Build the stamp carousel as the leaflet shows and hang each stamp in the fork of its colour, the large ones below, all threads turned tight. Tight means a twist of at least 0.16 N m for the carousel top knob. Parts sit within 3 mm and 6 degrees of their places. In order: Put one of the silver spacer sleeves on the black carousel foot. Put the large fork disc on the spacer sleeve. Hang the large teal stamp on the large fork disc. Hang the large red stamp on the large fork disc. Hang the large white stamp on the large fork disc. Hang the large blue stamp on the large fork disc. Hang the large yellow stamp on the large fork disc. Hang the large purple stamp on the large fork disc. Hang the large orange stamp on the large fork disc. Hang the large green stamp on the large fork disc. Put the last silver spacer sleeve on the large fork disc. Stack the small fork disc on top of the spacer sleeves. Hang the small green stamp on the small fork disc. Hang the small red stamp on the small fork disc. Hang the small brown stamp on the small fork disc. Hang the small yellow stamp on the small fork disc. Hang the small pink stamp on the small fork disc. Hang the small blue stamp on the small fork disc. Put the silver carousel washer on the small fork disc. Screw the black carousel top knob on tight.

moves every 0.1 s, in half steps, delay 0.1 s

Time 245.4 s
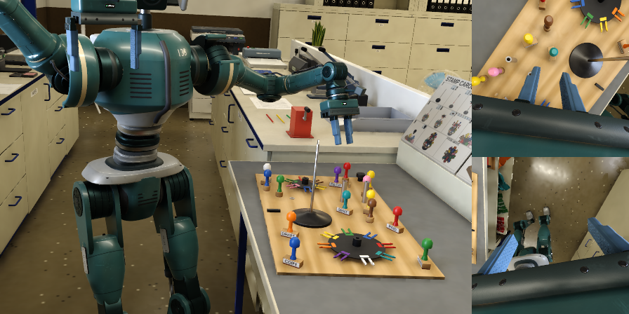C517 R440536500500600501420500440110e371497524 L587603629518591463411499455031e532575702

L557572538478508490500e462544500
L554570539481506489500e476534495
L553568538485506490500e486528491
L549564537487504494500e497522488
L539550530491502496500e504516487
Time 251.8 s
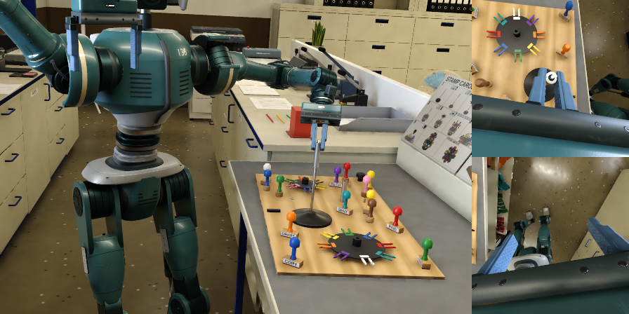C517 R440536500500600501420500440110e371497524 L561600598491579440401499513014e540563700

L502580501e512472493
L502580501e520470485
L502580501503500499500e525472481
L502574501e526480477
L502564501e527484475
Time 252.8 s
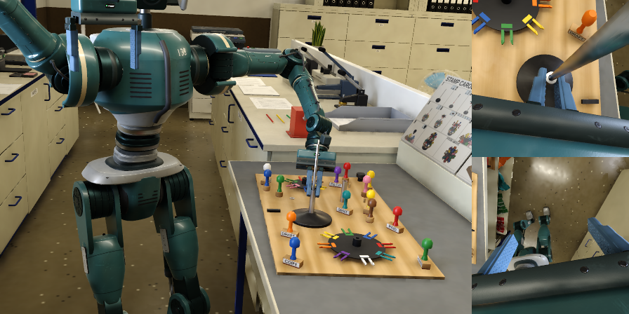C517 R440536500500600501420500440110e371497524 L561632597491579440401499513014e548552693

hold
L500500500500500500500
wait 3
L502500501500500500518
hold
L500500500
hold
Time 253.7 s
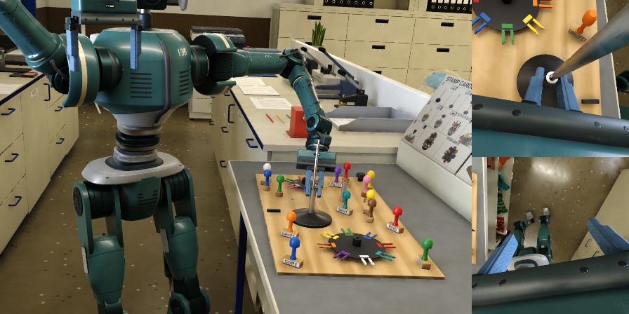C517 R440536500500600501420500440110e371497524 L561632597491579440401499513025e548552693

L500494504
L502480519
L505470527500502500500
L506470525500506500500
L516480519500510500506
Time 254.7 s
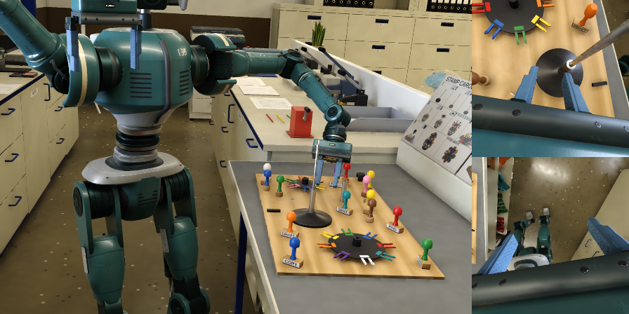C517 R440536500500600501420500440110e371497524 L572626602482580443405499530038e549552693

L558518412501512498500
L545520402501508498500
L535520399501504498500
L526520399
L519520409
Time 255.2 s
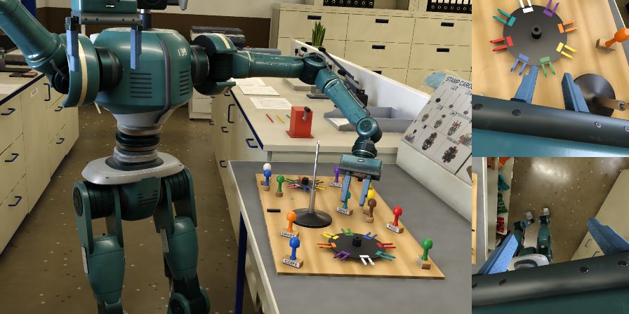C517 R440536500500600501420500440110e371497524 L585630581475580445408499540038e563552664

L512518428
L507512452
L503506479
hold
hold
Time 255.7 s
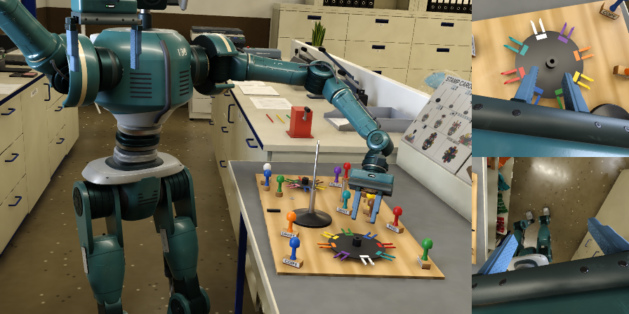C517 R440536500500600501420500440110e371497524 L588635562475580445408499540038e566556648

hold
L494516488500502500500
L487534476
L484544468
L486542469499500502500
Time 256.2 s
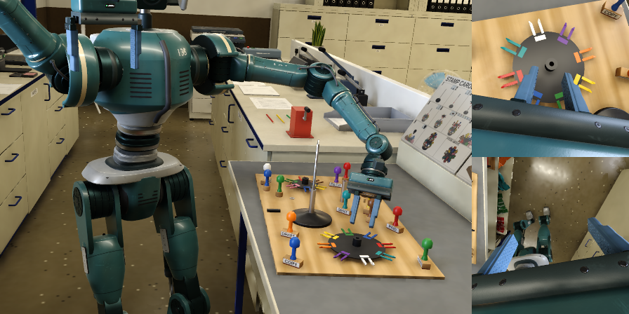C517 R440536500500600501420500440110e371497524 L587638560475580446409499540038e566558645

L488534474
L491526482
L495514491
hold
hold
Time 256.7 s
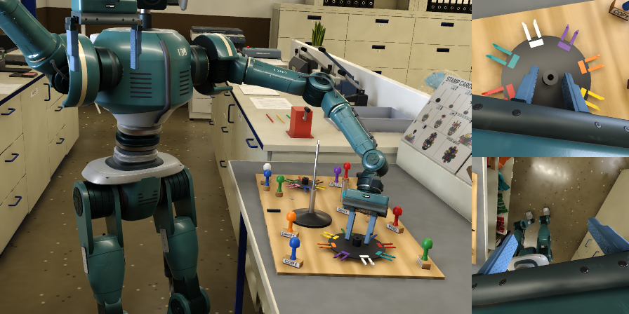C517 R440536500500600501420500440110e371497524 L584646554474580445409498540038e565563639

L500500500500500500462
hold
L500500500
hold
hold
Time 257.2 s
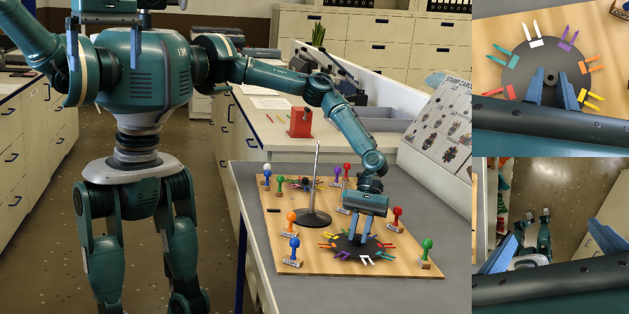C517 R440536500500600501420500440110e371497524 L584646554474580445409498540021e565563639

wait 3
L499478502500498500500
L501454503500496500500
L501426503500490500500
L498410508500486500500
L497398512500484500500
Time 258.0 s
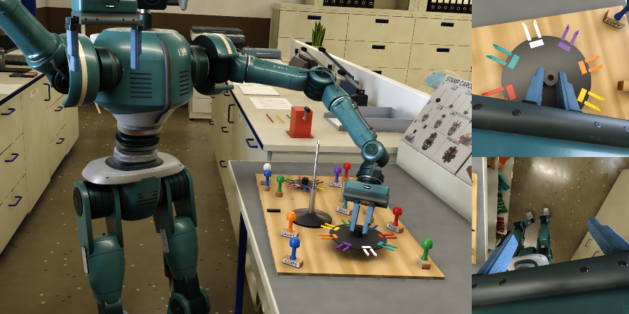C517 R440536500500600501420500440110e371497524 L584638555476580444407498537020e566558643

L494396513500484500500
L490396515500484500500
L489396519500482500500e489452550
L488396525499482502500
L484398528501482503500
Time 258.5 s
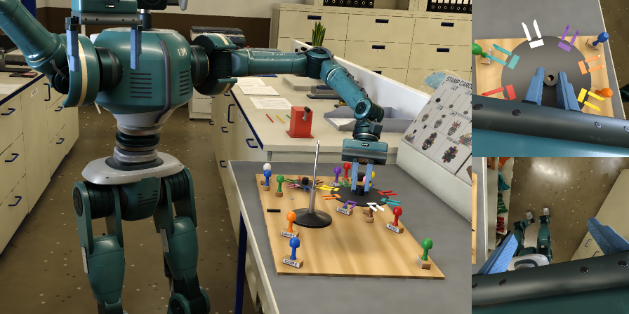C517 R440536500500600501420500440110e371497524 L583610559486580442402499522020e565544658

L478404536502480501500
L474410545500480500500
L467422555499480502500
L462434566499480502500
L454458578500480500500
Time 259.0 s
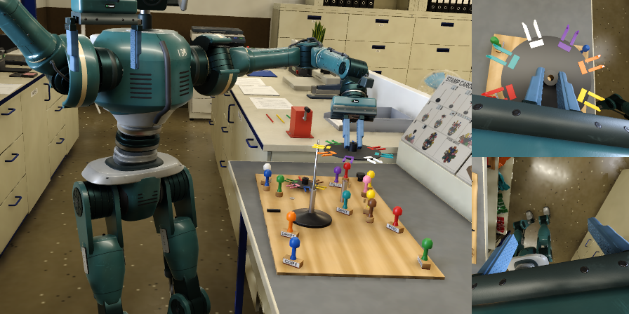C517 R440536500500600501420500440110e371497524 L578587568496580440400500506020e559542675

L448478586502484501500
L448500586501488503500
L452514581501490503500
L463520564502494501500e448558548
L474518545e460544532
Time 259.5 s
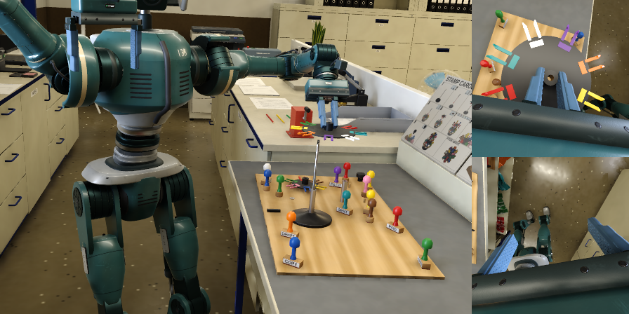C517 R440536500500600501420500440110e371497524 L565580591507580440401500489020e546556695

L485512522500500500500
hold
hold
hold
L501510503
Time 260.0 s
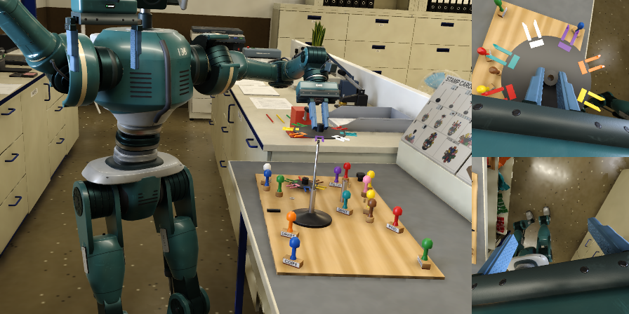C517 R440536500500600501420500440110e371496524 L561583597508580440401500487020e541562699

L501520503
L500524500
L500520500
L500522500
L500528500
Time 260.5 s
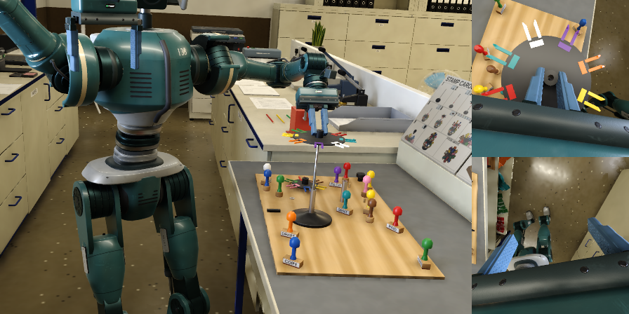C517 R440536500500600501420500440110e371496524 L562588598508580440401500487020e540563700

L500540500
L500552500
L500564500e490508506
L502576501e495496506
L502580501e503476504
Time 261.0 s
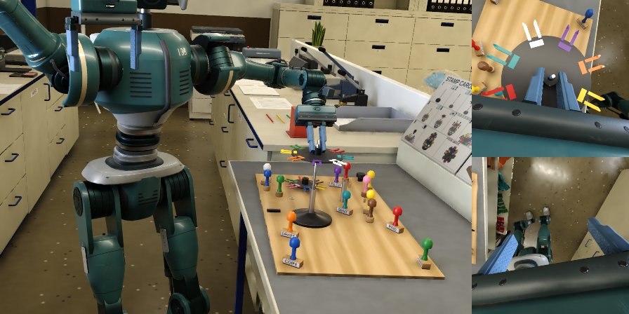C517 R440536500500600501420500440110e371496524 L561601598507580440401500487020e538563702

L499580502e510466498
L500572500e515470492
L500564500e521468488
L499544502e518478486
L499528502e511488492
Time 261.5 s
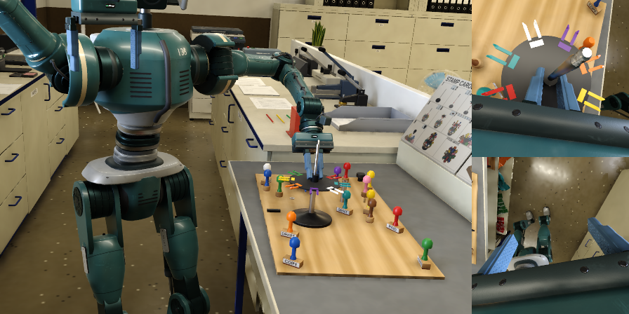C517 R440536500500600501420500440110e371496524 L561621598507580440401499488020e541556701

hold
L500504500
hold
hold
L500500500
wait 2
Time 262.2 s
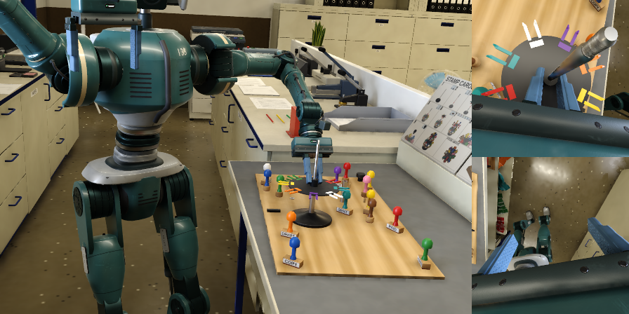C517 R440536500500600501420500440110e371497524 L561622598507580440401500488020e542554700

hold
L500500500500500500518
hold
hold
hold
hold
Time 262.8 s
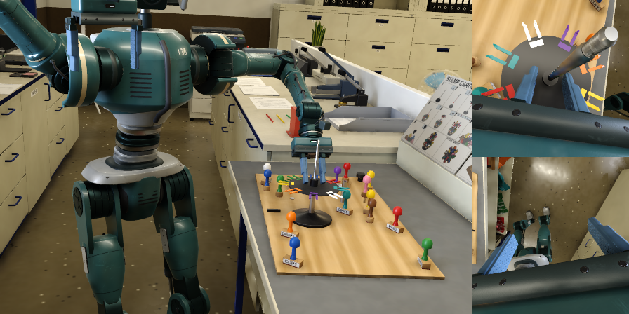C517 R440536500500600501420500440110e371497524 L561622598507580440401500488038e542554700

L499486511
L498472523
L496470527502502501500
L497478521504506502500
L504486515506516501500
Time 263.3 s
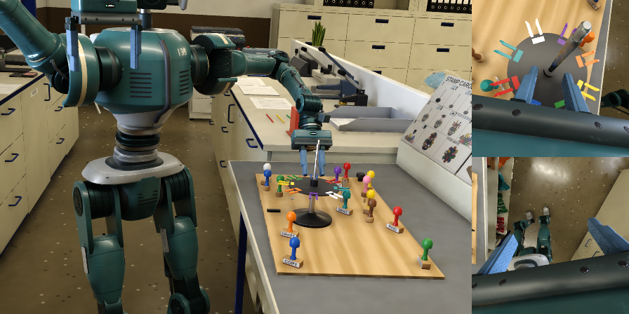C517 R440536501500600501420500440110e371497524 L561617602506580441401500489038e537555704

L512492517511524501503
L525494523513530500500
L535496528516534499500
L547496531516536499500
L555496533516536499500
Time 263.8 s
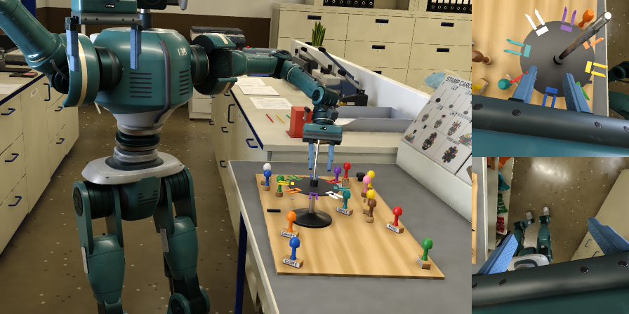C517 R440536500500600501420500440110e371497524 L567616608493587451401500514041e539554702

L560498533515536496500
L560502531516534494500
L558510528517534493500
L554518521515534492500
L546528511515534492500
